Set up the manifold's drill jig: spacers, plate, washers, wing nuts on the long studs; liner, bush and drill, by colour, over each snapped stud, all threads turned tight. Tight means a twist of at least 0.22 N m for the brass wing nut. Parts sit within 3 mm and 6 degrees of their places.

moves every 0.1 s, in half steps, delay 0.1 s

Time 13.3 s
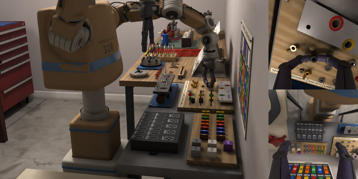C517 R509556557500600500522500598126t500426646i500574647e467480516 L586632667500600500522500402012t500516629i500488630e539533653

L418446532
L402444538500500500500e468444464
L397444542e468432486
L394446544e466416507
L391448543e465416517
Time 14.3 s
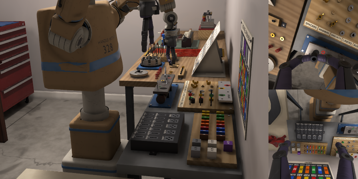C517 R509556557500600500522500598126t500426646i500574647e467480516 L540607686502600500522499402011t500516630i500488631e522499650

hold
hold
hold
hold
L497512502
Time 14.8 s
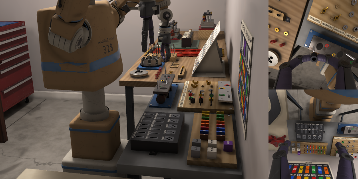C517 R509556557500600500522500598126t500426646i500574647e467480516 L535605689500600500522500402011t500516630i500488631e520496651

L497526502
L498528501
L498518501
L498512501
L497512499
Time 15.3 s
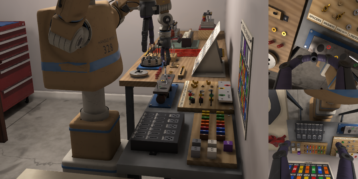C517 R509556557500600500522500598126t500426646i500574647e467480516 L535610689500600500522500402011t500516630i500488631e524500652

L497520499
L497532499
L497538499
L497536499i500512493
L497526499
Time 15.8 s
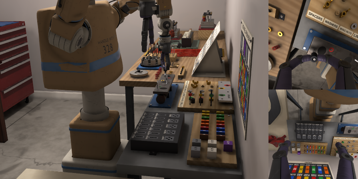C517 R509556557500600500522500598126t500426646i500574647e467480516 L535617689500600500521500402011t500516630i500488631e528506653

L498516501
L498506501
hold
L497498499
hold
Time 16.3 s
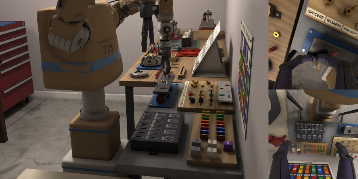C517 R509556557500600500522500598126t500426646i500574647e467480516 L535621689500600500522500402011t500516630i500489630e531510653

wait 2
L497496499t500496498i500506496
L497494499t500500499i500501500
L498492501t500502500i500498500e496492505
L499486503500496500500t500504500i500496500
L507468507500480500500t500508500i500489500
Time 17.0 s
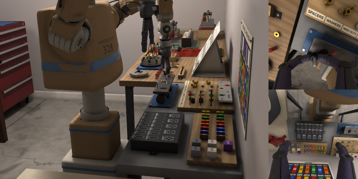C517 R509556557500600500522500598126t500426646i500574647e467480516 L535621689500600500522500402015t500518630i500487631e531509654

L520446515500460500500t500508500i500490500
L529434521500442500500t500503500i500494500
L535428527500428500500t500499500
L538428530500424500500e474456523
L538430530500424500500e475460527
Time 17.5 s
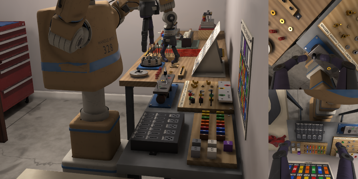C517 R509556557500600500522500598126t500426646i500574647e467480516 L542606694500600500563500423031t500525630i500478631e525500656

L537434528500424500500t500499500e478466528
L538434527500424500500e482472530
L538440527500424500500e485476535
L535448527500426500500e489482537
L531470524500432500500e499492537
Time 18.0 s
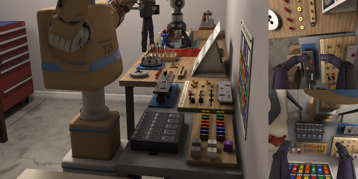C517 R509556557500600500522500598126t500426646i500574647e467480516 L553590701500600500598500480029t500523630i500478631e519491664

L526492521500446500500e509502530
L515502511500468500500e510506518
Le503504505
hold
hold
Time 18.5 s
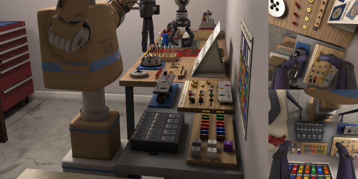C517 R509556557500600500522500598126t500426646i500574647e467480516 L558588705500600500599500513029t500523630i500478631e520490670

hold
hold
B499500497
B495499489
B490498478
B485496465
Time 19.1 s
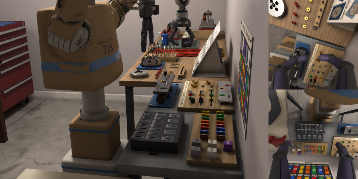C517 R508556556500600500523500597126t500426646i500574647e465480516 L558588704500600500599500511029t500523630i500478631e519490669

B480495453
B475495444
B472494436
B468494428
L497498499 B466493423
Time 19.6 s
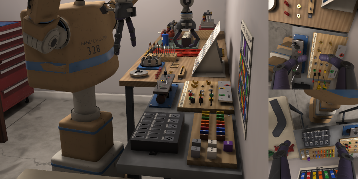C517 R486556547500600500540500592126t500426646i500574647e437480515 L562588684500600500600500493029t500523630i500478631e517490656

B464493420
B464493419
B465494421
B466494423
B468494428
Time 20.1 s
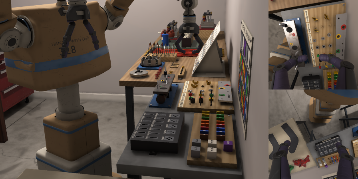C517 R448556541500600500564500577126t500426646i500574647e393480524 L559588651500600500594500465029t500523630i500478631e510490637

B472494435
B475495443
B480496454
B484497464
B490497477
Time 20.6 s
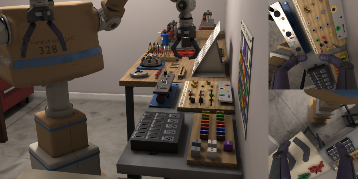C517 R419556544500600500580500560126t500426646i500574647e361480541 L551588626500600500584500445029t500523630i500478631e500490624

B495498489
hold
hold
hold
hold
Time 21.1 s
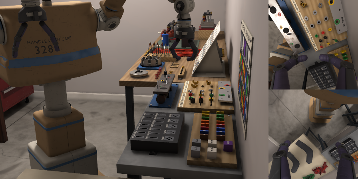C517 R413556546500600500582500557126t500426646i500574647e355480544 L549588621500600500581500442029t500523630i500478631e498490622

hold
hold
hold
L508518497497500502500
L520544494493500505500
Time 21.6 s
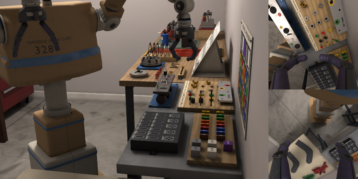C517 R413556546500600500582500557126t500426646i500574647e355480544 L549588622500600500581500442029t500523630i500478631e498490622

L530568491490500507500
L538584488486500507500
L543596485484500509500e591586512
L545598484482502510500e587606510
L543594485484502509500e577614513
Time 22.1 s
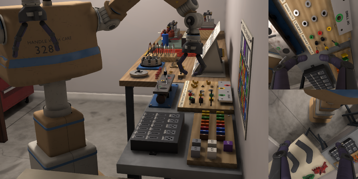C517 R413556546500600500582500557126t500426646i500574647e355480544 L558607618493599491581501442029t500523630i500478631e516504624

L537588487486500507500e567618519
L528568488487500506500e548596523
L519546492491500504500e532574522
L508522497
hold
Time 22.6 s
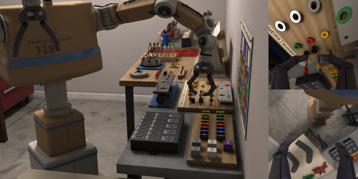C517 R414556546500600500582500557126t500426646i500574647e355480544 L567627615485597480581501441029t500523630i500478631e530529628

hold
L497496499
L497500499t500495500i500505500
L498516501498500501500
L498530501i500505500e508540502
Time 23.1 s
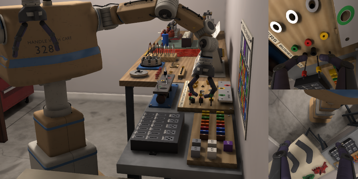C517 R413556546500600500582500557126t500426646i500574647e355480544 L568629614485597480581500441027t500522630i500478631e531531629

L497524502t500497500i500505500
L496508501499500498500i500505500
Lt500497500i500505500
Lt500501500i500501499
Lt500498498i500505497
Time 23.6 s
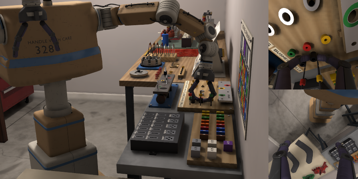C517 R413556546500600500582500557126t500426646i500574647e355480544 L568634614485596478581500441015t500517630i500485631e532536629

Lt500495496i500509494
Lt500493496i500511494
L497494502
L497490502t500493497i500510495
L494482502
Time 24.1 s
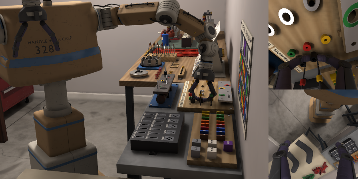C517 R414556546500600500582500557126t500426646i500574647e355480544 L568634615485596478581500441012t500516629i500488629e532536629

L483470514t500493497i500511495
L467460530
L449450545
L436444559
L430442568
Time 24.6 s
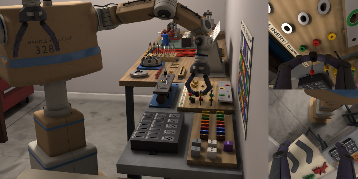C517 R414556546500600500582500557126t500426646i500574647e355480544 L562626620485597478581499441012t500516629i500487630e528528625

L427444570e478448496
L423444572e478440508
L422446571e480444514
L429450566e483456514
L437454560e484452523
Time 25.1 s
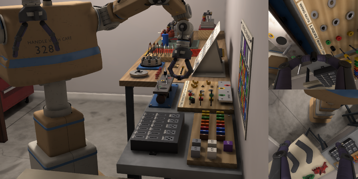C517 R413556546500600500582500557126t500426646i500574647e355480544 L544612638486597478581498441012t500516629i500488630e522513624

L450462547e487458524
L460472537
L478486520
L490492507
hold
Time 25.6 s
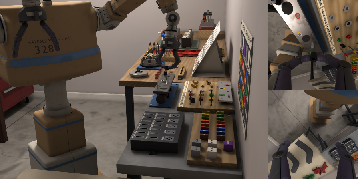C517 R413556546500600500582500557126t500426646i500574647e355480544 L533605649485596478581499441012t500516629i500488630e519504629

hold
L497512502
L495526503
L497526502
L497516502
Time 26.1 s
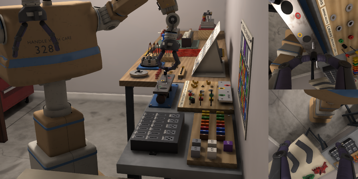C517 R413556546500600500582500557126t500426646i500574647e355480544 L533607649485596478581500441012t500516629i500488630e521506629

L497510502
L497510502
hold
hold
hold
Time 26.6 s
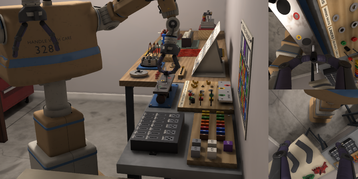C517 R413556546500600500582500557126t500426646i500574647e355480544 L533611650485596479581500441012t500516629i500488630e523509629

hold
hold
L496496498
hold
hold
hold
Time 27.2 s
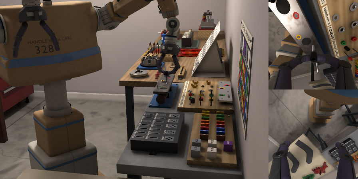C517 R413556546500600500582500557126t500426646i500574647e355480544 L533611649485597479581500441012t500516629i500488630e522509628

L496514501
L496530501
L498538501
L498536501
L497528502
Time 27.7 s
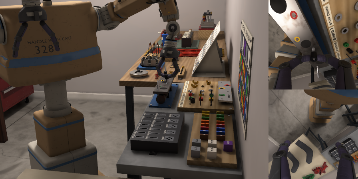C517 R414556546500600500582500557126t500426646i500574647e355480544 L533617649485596479581500441012t500516629i500488630e525513629

L496516501
hold
hold
hold
Lt500496498i500506497
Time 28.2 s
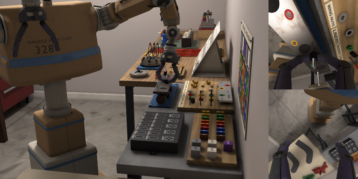C517 R413556546500600500582500557126t500426646i500574647e355480544 L533621649485596479581500441012t500516629i500488630e527517629

L498494501t500500499i500501500
L498492501t500502500i500498500
L497486499t500504500i500496500
L497466499t500508501i500491499
L501444497502498499500t500506500i500491500
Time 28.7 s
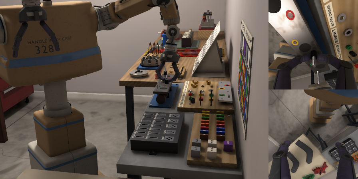C517 R414556546500600500582500557126t500426646i500574647e355480544 L533620650485596479581500441019t500519629i500485630e526516629

L506420488503494498500t500503500i500494500
L515402475507490495500
L528408456509488496500t500499500e431438467
L545422438511486495500
L559454420513482494500
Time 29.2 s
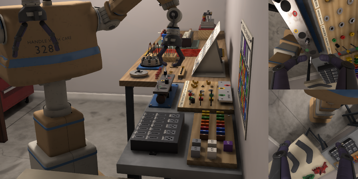C517 R413556546500600500582500557126t500426646i500574647e355480544 L538599642489598483585500447030t500524630i500477630e514502623

L566486413514482493500
L564520412514482493500
L559548416512482492500
L547576434510482493500
L533594453508486494500
